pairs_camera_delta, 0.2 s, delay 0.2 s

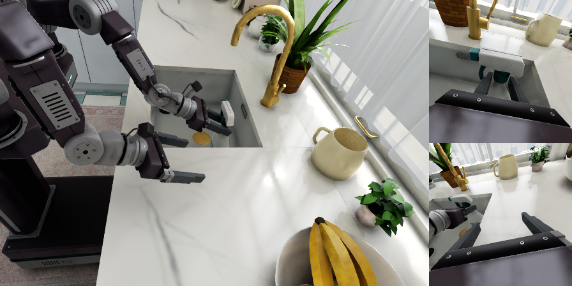R -62 44 643, 71 16 68, 40 71 -59, 110. L 39 -56 856, 79 32 52, 13 75 -65, 43. Camera 561, 15 -68 -72

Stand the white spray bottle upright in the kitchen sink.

R: position x=+0 y=+0 z=+0 | L: position x=-24 y=-11 z=-18 rotation rx=+0.0 ry=-0.1 rz=+0.1
